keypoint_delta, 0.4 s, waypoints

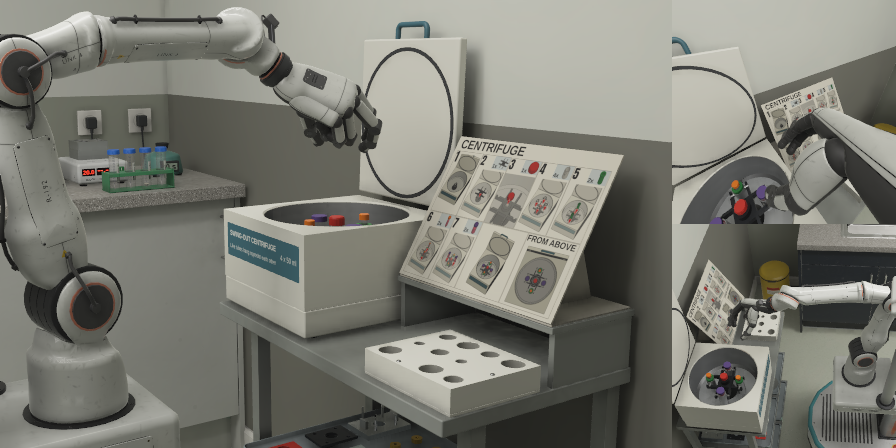R 10 157 1679, 18 76 62, 96 1 -29, 70, tips 21 21 176, 34 112 178, 9 112 178, -14 57 94, -30 56 85. Base. Camera 531, 0 19 98, 100 0 0

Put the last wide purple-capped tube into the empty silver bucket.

done
